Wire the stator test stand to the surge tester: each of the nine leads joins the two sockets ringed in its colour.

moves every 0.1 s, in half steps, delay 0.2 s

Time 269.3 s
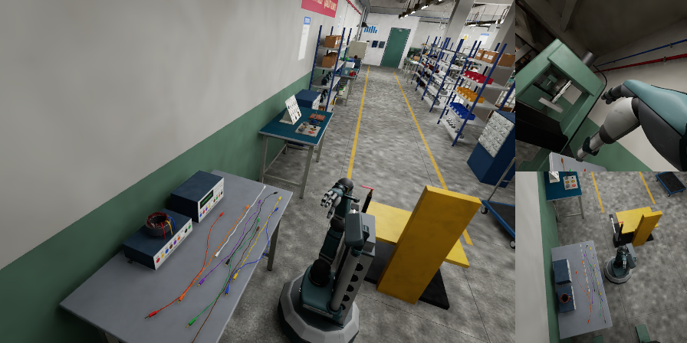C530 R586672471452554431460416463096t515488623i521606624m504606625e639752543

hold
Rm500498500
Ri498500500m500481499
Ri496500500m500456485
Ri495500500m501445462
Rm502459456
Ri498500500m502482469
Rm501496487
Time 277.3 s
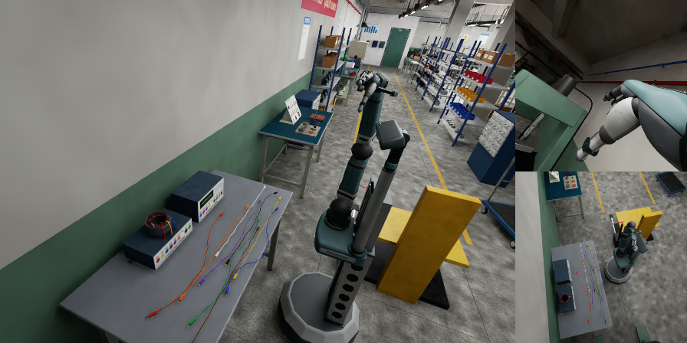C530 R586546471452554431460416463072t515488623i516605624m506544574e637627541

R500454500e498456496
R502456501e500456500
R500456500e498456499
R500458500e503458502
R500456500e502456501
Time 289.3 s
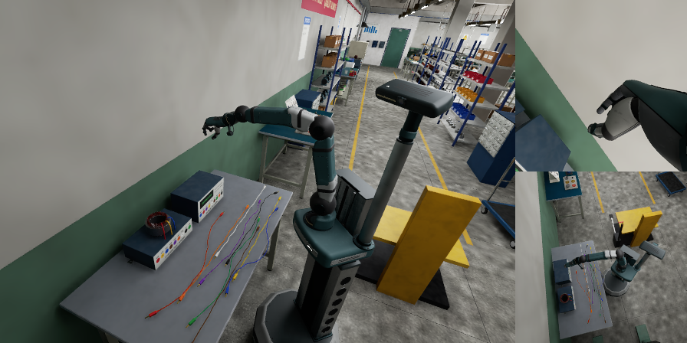C530 R446631552475590535408466522014t515526625i515567626m506543574e564585489

R526628560499506484500
R526630553499504484500
R525632545499502484500
R523626536498502486500
R516582522
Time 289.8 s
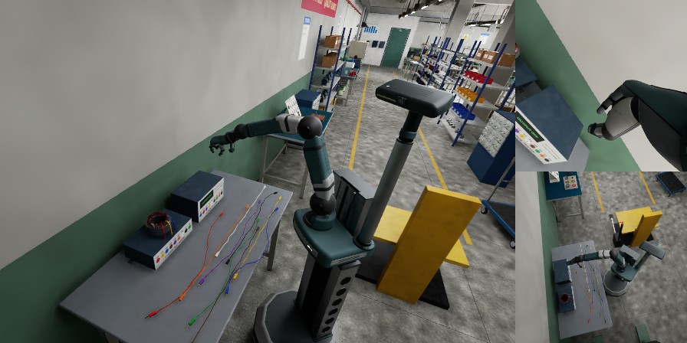C530 R453664568490593535406479528014t515526625i515567626m506543574e555589498

R507534507
hold
hold
hold
hold
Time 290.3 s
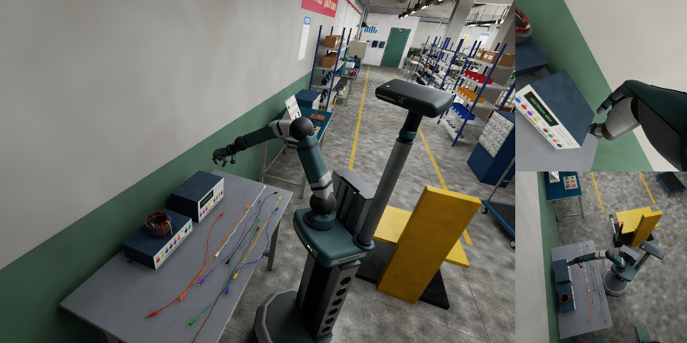C530 R456681573496594535405485529014t515526625i515567626m506543574e549593504

R507554507499500494500
R514610515498498489500
R513644517498498486500
R509646511497496488500
R506642502498496489500
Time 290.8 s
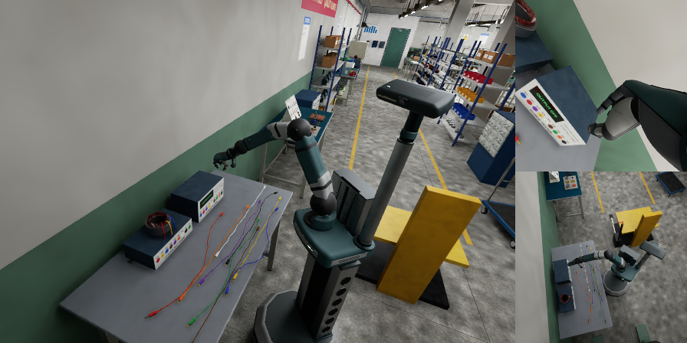C530 R458692574499594534405489528014t515526625i515567626m506543574e545596507

R502642497499496492500
R496642495499494492500
R493642493497494493500
R490632490499494494500
R488622489500496497500
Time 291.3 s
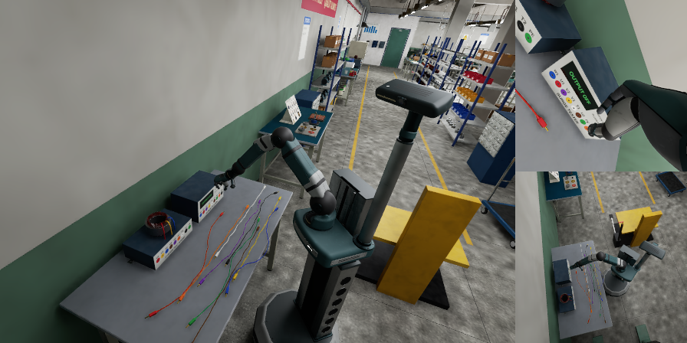C530 R459729575507594532403499525014t515526625i515567626m506543574e531613519

R487608491501496498500
R489590492
R491564491500498500500
R495540494
R497518498
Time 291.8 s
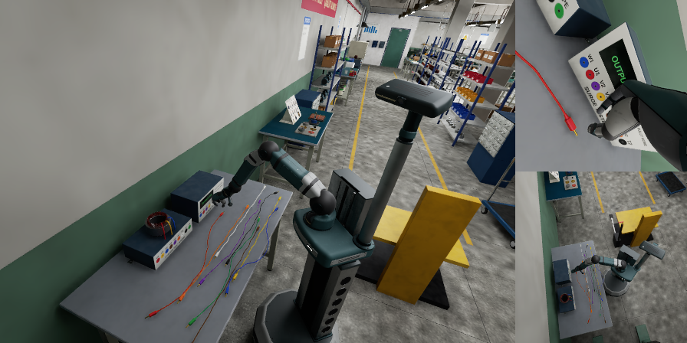C530 R457759573509594532402502521014t515526625i515567626m506543574e519633525

R498506499
hold
hold
hold
hold
hold
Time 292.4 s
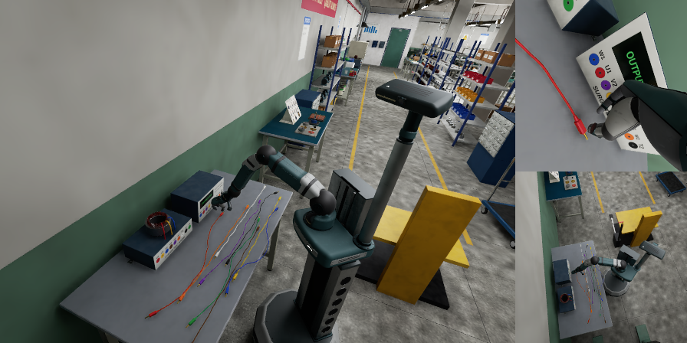C530 R456764572509594532402502521014t515526625i515567626m506543574e518638526

R506506495t500502500i500499500
R514514490
R518526488
R518532488
R512530494
R504520498t500506500i500494500
R502510501
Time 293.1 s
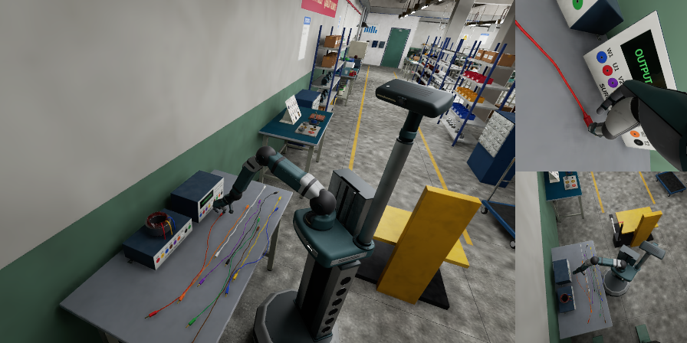C530 R459769570509594532402502521011t515528625i515566626m506543574e517640526

Rt500506500i500494500
R504502501t500506500i501493500
Rt500506500i501493500
R503504502i501495499
R503504502t501507497i502491497
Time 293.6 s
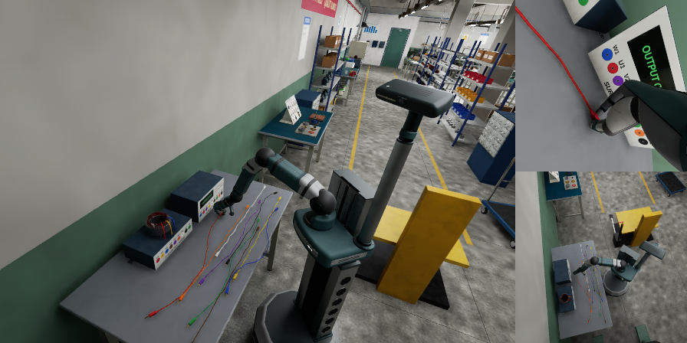C530 R459771570509594532402502521002t515535625i515560626m506543574e517642527

Rt502513494i503485494m500500497
R503502502t502518492i503481492
R502494497t502518493m500500497
R500482493i503483493m500500497
R495466487500498500500t502513496i502488496m500500497
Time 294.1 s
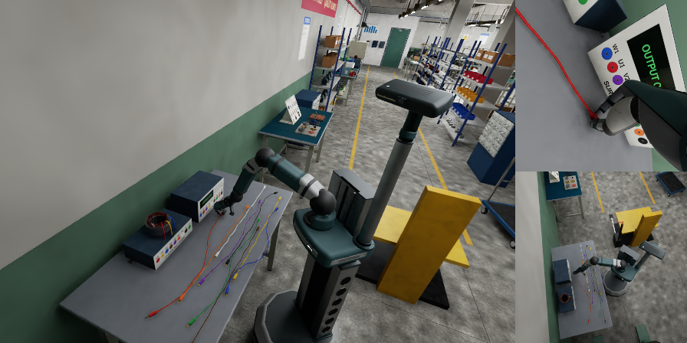C530 R460771571509594532402502521000t515536624i516557626m506544572e517642527

R492456484500496500500t502508498i501492498m500500497
R492460484t502509498m500500497
R494470488m500500497
R499484494m500500497
hold
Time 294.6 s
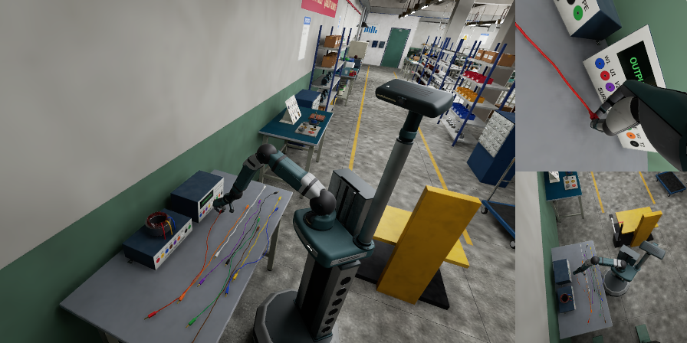C530 R459763568508594532402502519000t514536624i516558626m506544568e518635524

R500500500t503509497m500501498
hold
hold
hold
hold
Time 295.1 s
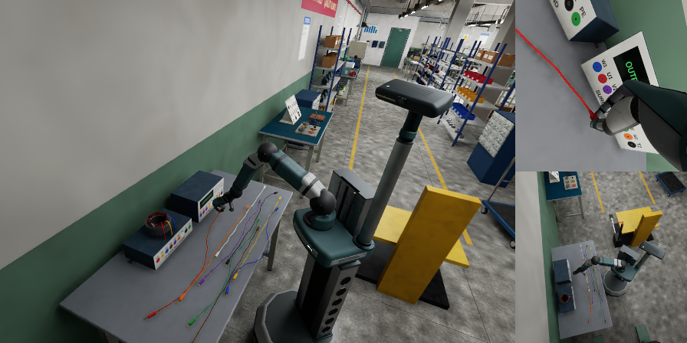C530 R458761567508594532402502519000t515536625i516558626m506545564e518633524

R489500485500496500500
R476498465499494502500
R461500438499490502500
R449504420498486503500
R451516423498486503500
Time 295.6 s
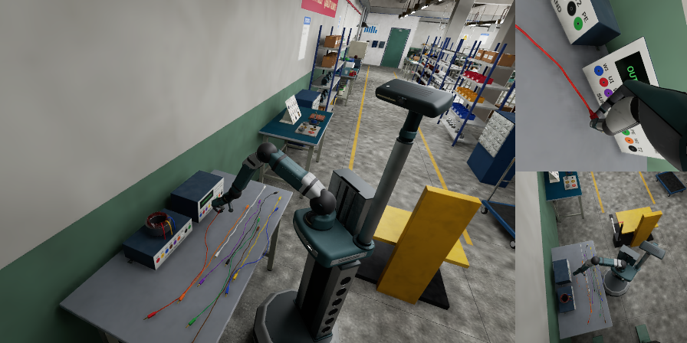C530 R456761564507595532401502517000t516536624i516558626m506545564e517633522

R460528439499490502500
R475536463499494502500
R488538482
R496530492
R499520494t500507498i501493498m500500499
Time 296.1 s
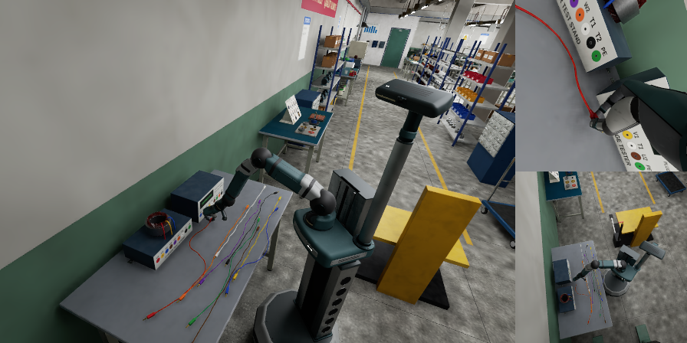C530 R446766548503595531400500508000t516536624i516558626m506545564e511637515

R500508497500500500500t500502499i500498499
Rt500499500i500501500m500500501
Rt501497500i500503500m500500501
Rt500495500i499505500
Rt500489500i499510499m500500502
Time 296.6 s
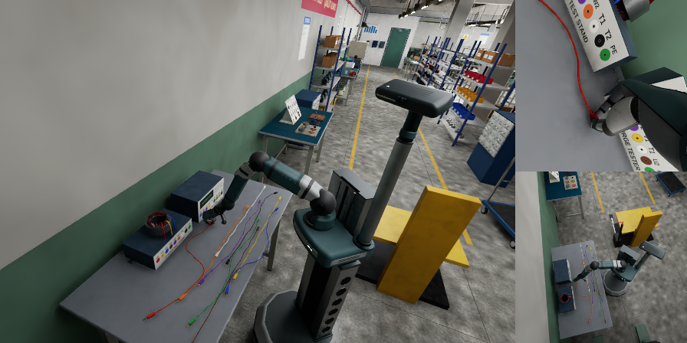C530 R446771547502595531400500507002t515535625i516559626m506545563e510641515

Rt499492500i499507499m500499506
Rt500496500m500500505
Rm500501504
Ri500499500m500500502
Rm500500502
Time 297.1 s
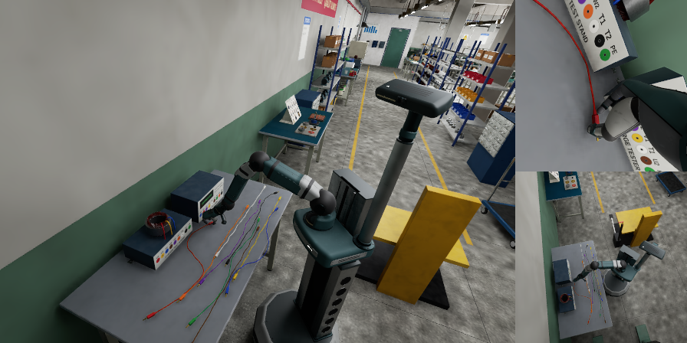C530 R446771547502595531400500507016t515526625i515568625m507544569e510641515

Rm500500502
R500498500m500500502
R500492500
R500480500m499500502
R500464500
R500450500m500499501
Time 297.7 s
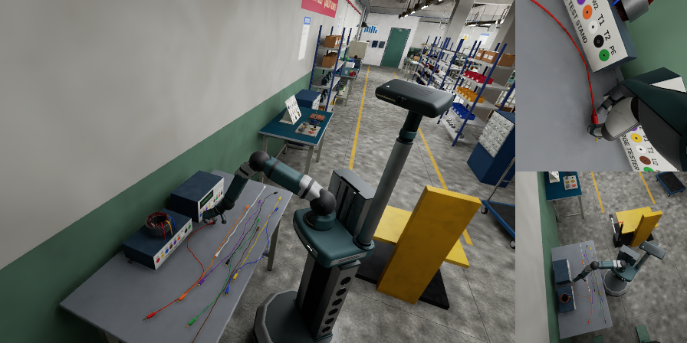C530 R446770547502595531400500507015t515526625i515568625m507544572e510641515

R500444500m500499501
R500446500
R500458500
R500472500
R500484500
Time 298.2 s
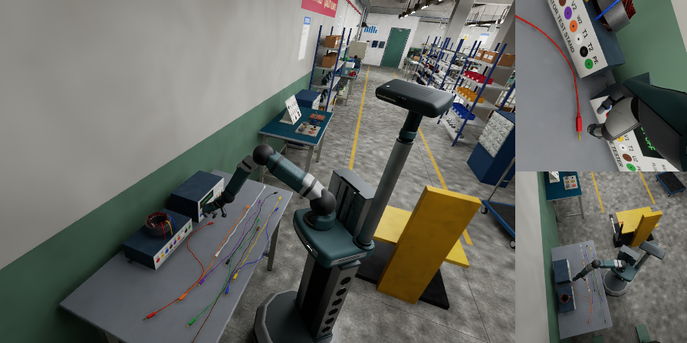C530 R445757547502595531400500507014t515526625i515567625m506543574e513631513

hold
hold
hold
R516500516500504500500
R536498536500508500500
R565496561500514500500
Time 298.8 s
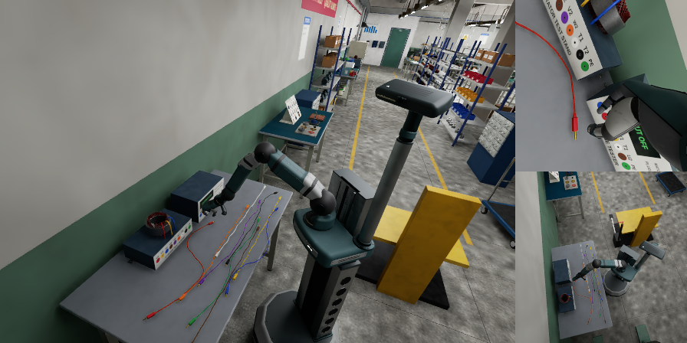C530 R446755547502595531400500507014t515526625i515567625m506543574e515628512

R585496581500520500500
R599498593501524498500
R601496599501526498500
R601496599501526498500
R604496599501526498500
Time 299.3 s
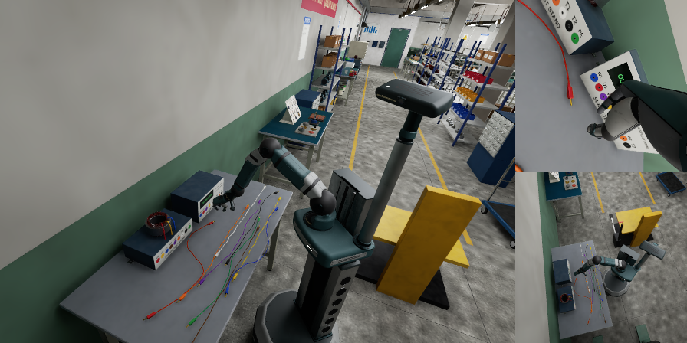C530 R462754563507595530402500521014t515526625i515567625m506543574e522625521

R604496599501526498500
R604496599501528498500
R604494599501528498500
R605494600501526498500
R605496600501526498500
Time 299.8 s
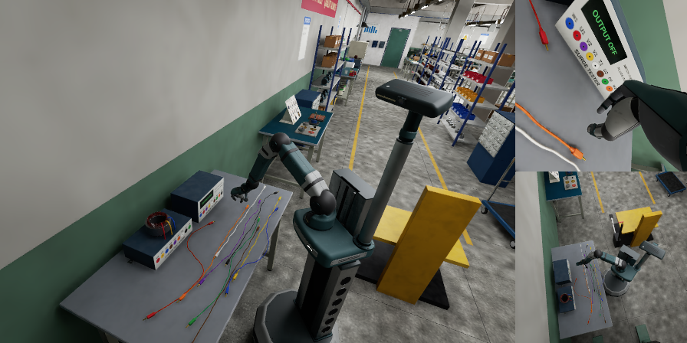C530 R487753587514595528410501543014t515526625i515567625m506543574e534623533

R605496600501526498500
R605496600501526498500
R604496599501524498500
R605498597501524498500
R603500596501522498500
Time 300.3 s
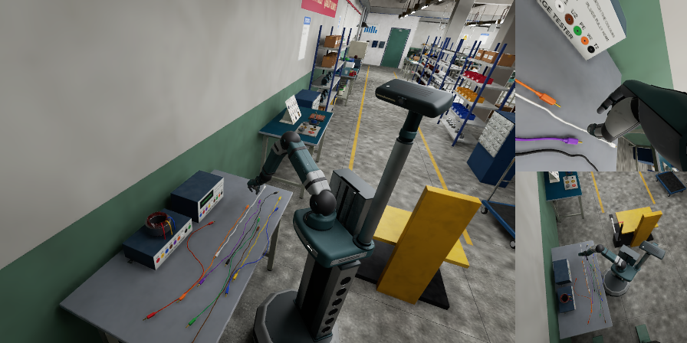C530 R513752612521595524422501563014t515526625i515567625m506543574e548625544

R596510589501520498500
R586522579501518498500
R571538566501514498500
R556544550501510498500
R537540531501506498500
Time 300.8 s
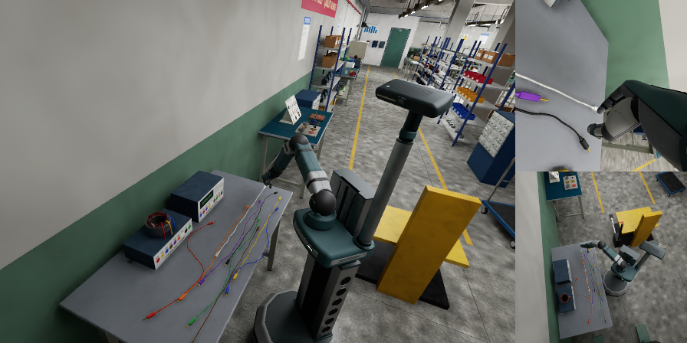C530 R537754635526595520435502576014t515526625i515567625m506543574e560633553

R520528520
R510514510
R503506502500502500500
hold
hold
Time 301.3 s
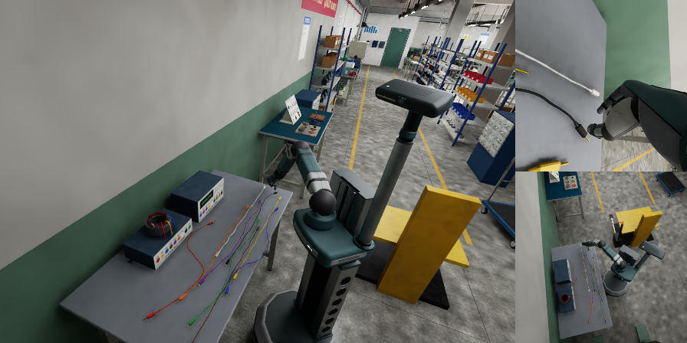C530 R546762643528594518439502579014t515526625i515567625m506543574e564643558

hold
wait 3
R505504496t500501500
R509512494t500506499i501495499m500500499
R516522492500502500500t500501500i501499500m500501500
R520528490t500507499i501494499m500500499
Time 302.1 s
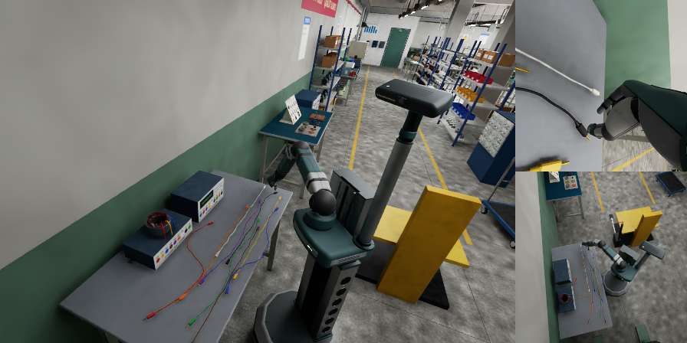C530 R547763643528594518440502580014t515526625i515567625m506543574e564643558

R517532490500502500500t500499500i500501500m500500501
R510530493i499501500
R504524498
R503516500t500504500i500497500
Rt500504500
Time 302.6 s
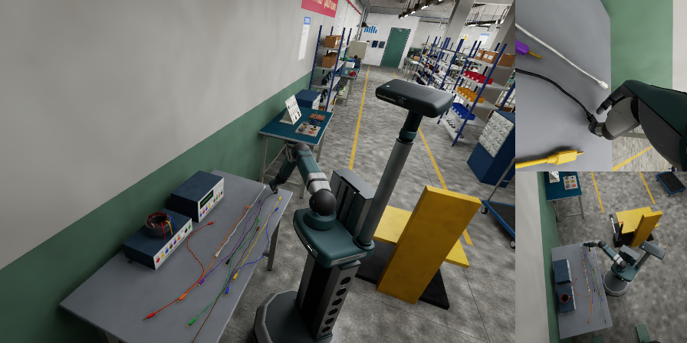C530 R550770641528594518441502581010t515529624i516565625m506543574e566647560

R503502500500502500500t500504500
R504502501t500504500i500496500
hold
R502502501500500500500t499503500i500497500
R502502501t499504500i500496500
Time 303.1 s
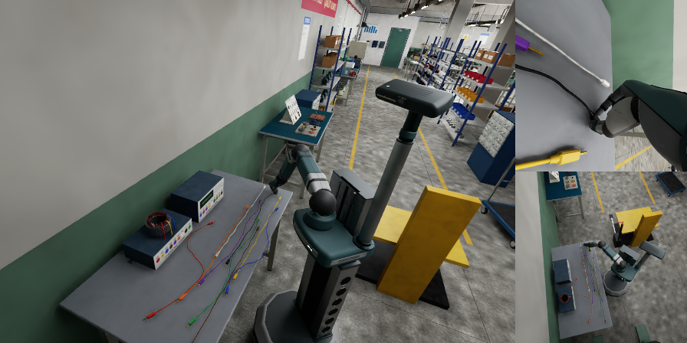C530 R551771641528594518442502581003t516534624i516561625m506543574e566648560

Rt500504500
R503500500t501503499i501497499m500500499
R501492498t501509497i501491497m500500497
R496482495t502515494i503485494
R489466492500498500500t501510496i502490496m500500497
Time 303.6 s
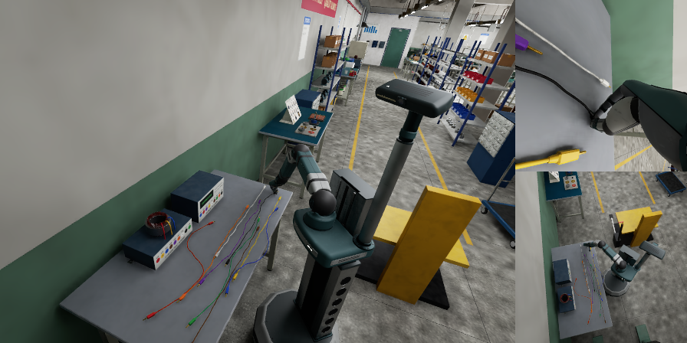C530 R551771641528594518442502581000t515536624i516559625m506543574e566648560

R484456488500496500500t501505498i501495498m500500497
R486460492m500500497
R490472493m500500497
R495486497m500500497
R497494498
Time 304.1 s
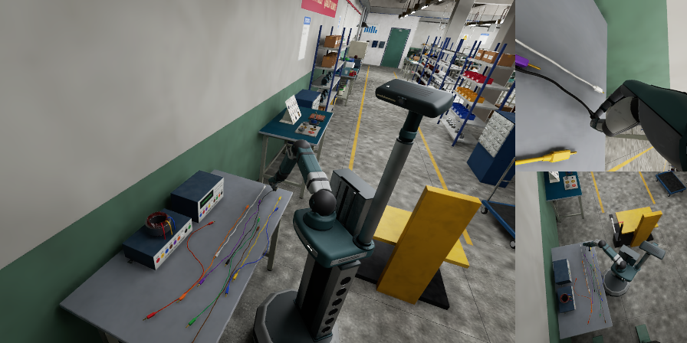C530 R548763639528594519440502580000t516536624i516559625m506544569e565641558

Rm500500497
hold
Rm500500497
R498498499500498500500
R492488497499492494500
R481478492498484489500m500501499
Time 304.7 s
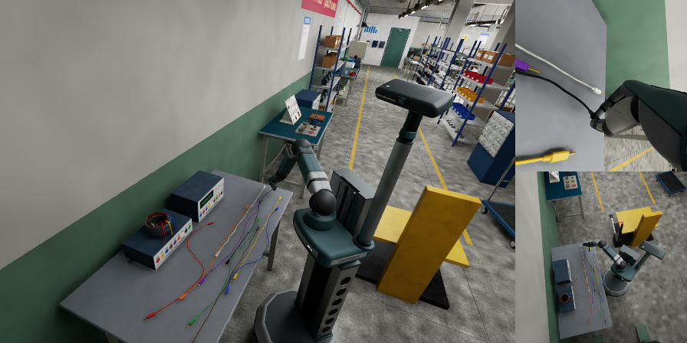C530 R548761639528594518440502580000t516537624i516559625m506544565e565639557

R464464484498472482500
R449456478497460476500
R437460472495452472500
R430472467495450472500
R424486465497450473500
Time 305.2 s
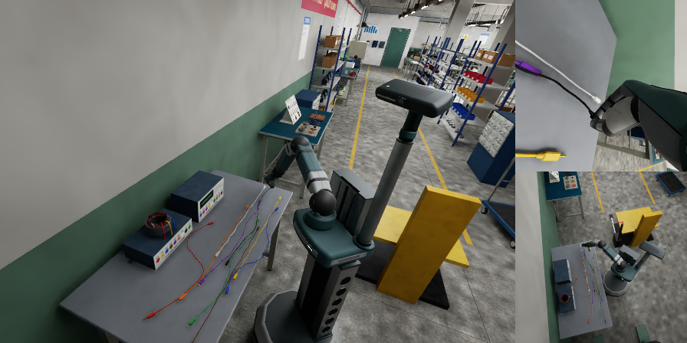C530 R541755636535591523427511567000t516537624i516559625m507545563e561634554

R424496463496450475500
R424500463497448476500
R424500463500448476500
R425502464499448477500
R425502464499448477500
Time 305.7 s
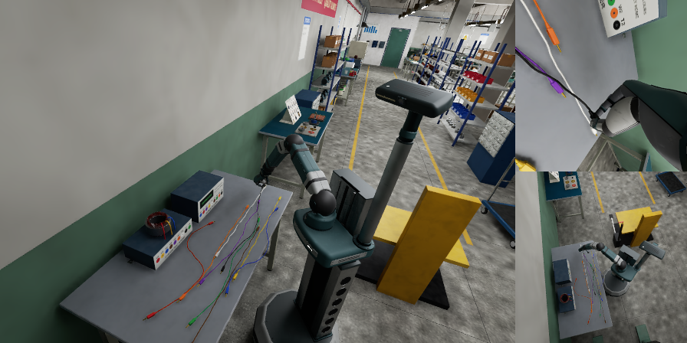C530 R523751628542582539410532529000t516537624i516559625m507545563e552631549

R425502464499448477500
R426502462501446478500t501506498i501493498
R426502462501446478500t501508498i501492498
R426502462500448480500t501510497i501490497
R426502462500448480500t501511496i501489496
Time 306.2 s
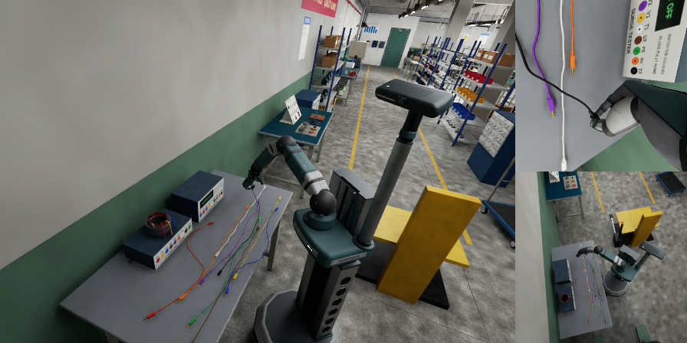C530 R504751620535574557415550487000t516537624i516559625m507545563e541632545

R427502465501446481500t501513495i502487495
R427504465501446481500t502514495i503485494
R429508469501446481500
R430518477500448483500
R435530488500452483500i502486495
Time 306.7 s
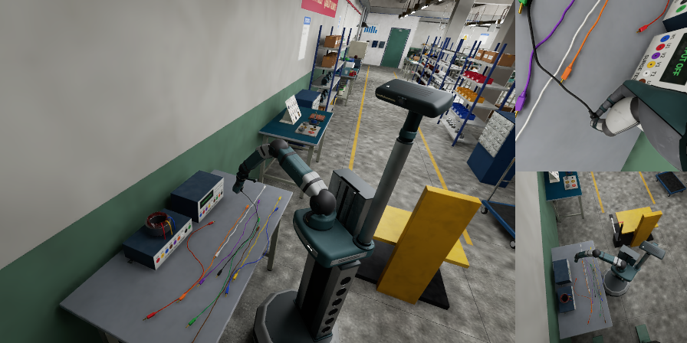C530 R485751611517569571440564452000t516537624i516558625m507545563e532635540

R444536496499462487500
R456536503501472491500
R471530506501484496500
R484520506501492498500
R490510503t501509497i501491496
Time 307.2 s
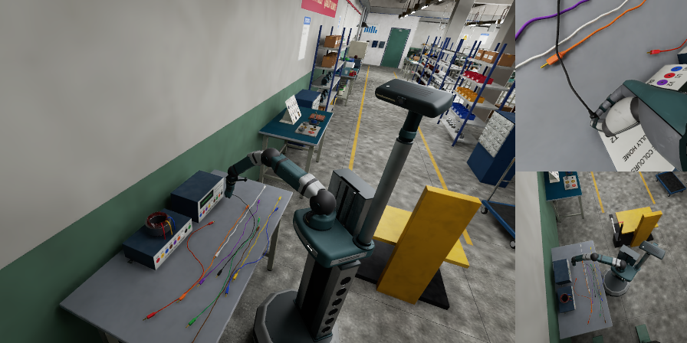C530 R469758608498568574471570435000t516537624i517558625m507545563e524649539

Rt500505499i500495498
hold
hold
hold
hold
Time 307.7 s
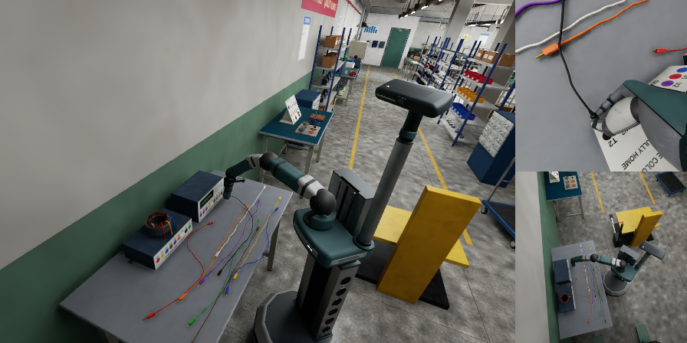C530 R467761609496567574474571434000t516536624i516559625m507545563e523653539

hold
R495500504
R488500506
R485500507
R485500507
R487498505
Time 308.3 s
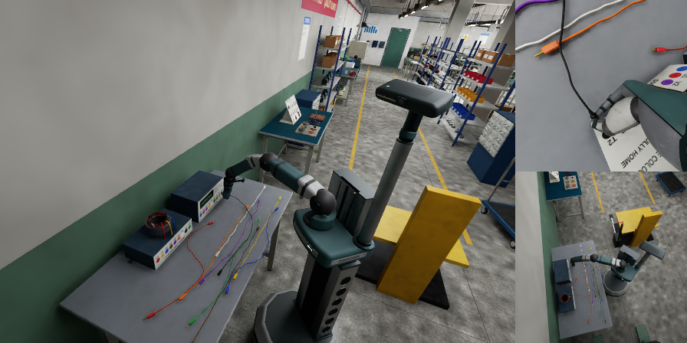C530 R466761610496567574474571434000t516536624i516559625m507545563e523654539

R487500505
R488500503
R489500505
hold
R496500502t500507497i501493498
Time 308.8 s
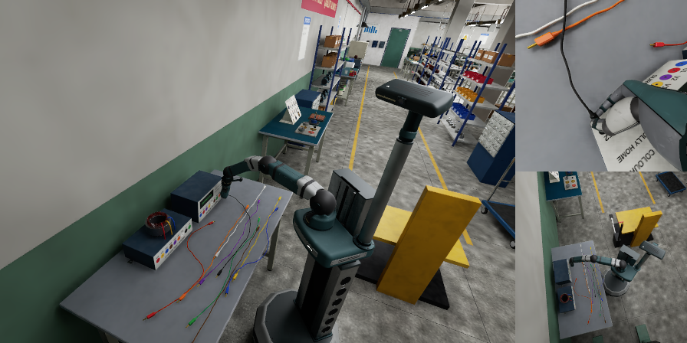C530 R462761611496568574474570434000t516536624i516559625m507545563e522659539

R496500502t500509497i501491498
Rt500511496i501490496
Rt500512496i502488496
Rt500513495i502486495
Rt501519492i504481492
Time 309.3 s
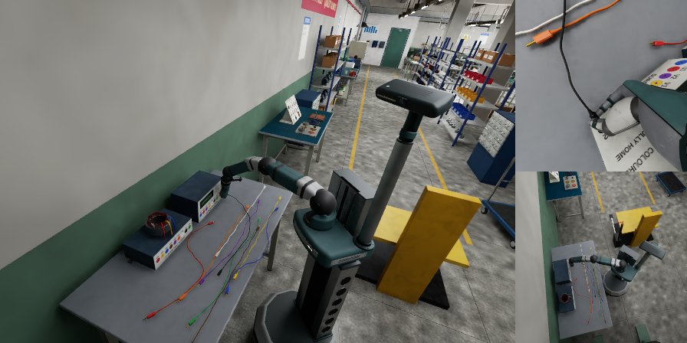C530 R462761611496568574474570434000t517537624i516559625m507545563e522660539

R493500503t503533483i507468482m500500501
R492500504t505543472i509458470
R489500505t505543472i508457469
R487496508m500500499
R486496510502500501500
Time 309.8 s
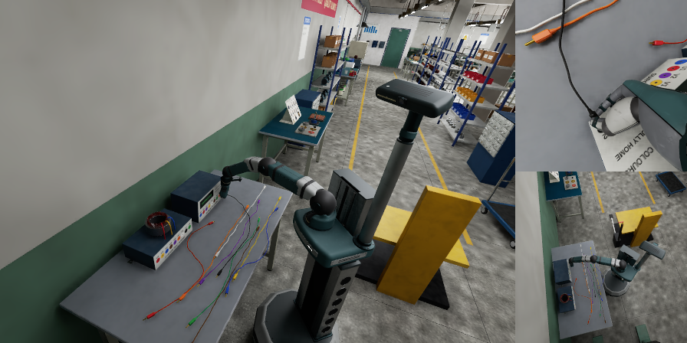C530 R461761612496568573474570434000t517539623i517558625m507545564e522661539

R487496508t505541473
R486496510
R483496513t504539474i510455468
R483496513
R483494513t503540473i510455469
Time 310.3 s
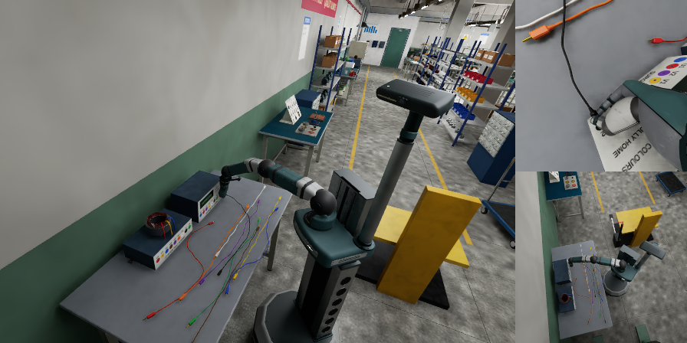C530 R460761612496568573474570434000t518541622i516560625m507545563e521664539

R483492513
R485492511
hold
hold
hold
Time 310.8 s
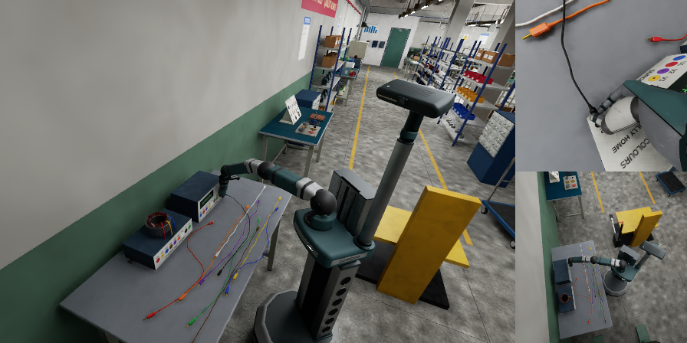C530 R459761613496568573474570433000t522544621i516563625m507545563e521667539

R491494506t499520490i504472489
R495494504t500499500i500499500
R498494503t500498500i500502500
R504496501t499498500i499502500
R516498494500502500500i500500499
R527500490500502500500
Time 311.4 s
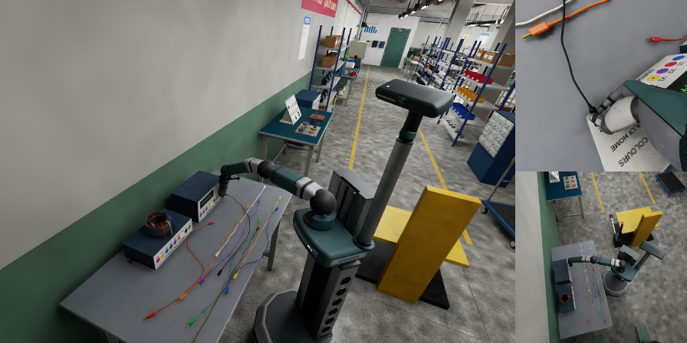C530 R458760613495568574474570434000t523543621i516566626m507545563e521665539

R532506486
R533510484t493496503i499500500m500499512
R523508489500498500500i499501500
R511502495
R503498500t498502501
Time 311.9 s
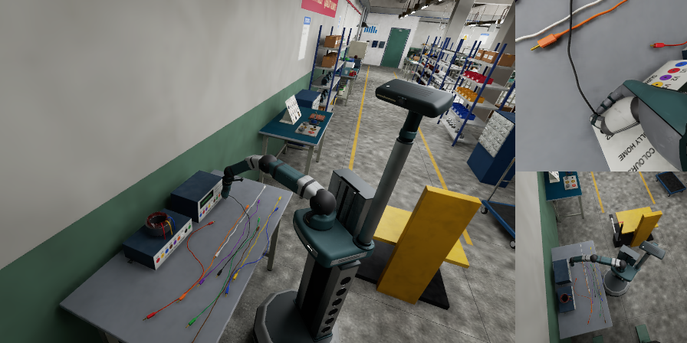C530 R465761611496567574473571434000t520541622i516566625m507544565e523656539

R503498500500500500500t500504500
R500498500t500505500
R498498503t501506498i501493499m500500499
R493500503t502517493i503481495m500500497
R492500504t499500500i500496500m499500500
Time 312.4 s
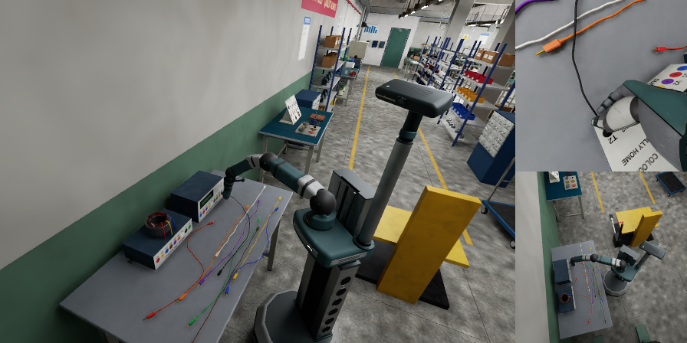C530 R466761610495567574474571434000t515541624i515568625m507544574e523654539

R487500505t499500502i499503501
R481498509t500509496i500491497m499500500
R477498511t502522490i503479492m500500497
R475496511t502528484i505472488
R475496511t500526485i504475488m501500497
